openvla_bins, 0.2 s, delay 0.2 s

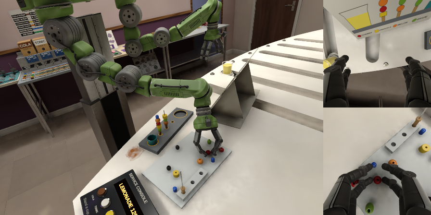R 190 178 737, 13 99 -3, -99 13 5, 20, tips 19 -17 147, 18 18 146, -18 19 146, -18 -18 147. L 304 -317 1103, 14 84 52, -78 42 -47, 126, tips 18 74 147, 18 -74 147, -18 -74 147, -18 74 147. Base. Camera 595, -14 -84 -52

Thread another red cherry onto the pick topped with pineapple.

125 117 122 128 129 129 0 128 135 126 128 119 125 128 119 125 128 138 124 128 128 128 128 128 128 255 128 128 128 128 128 128 128 128 128 128 128 128 128 128 128
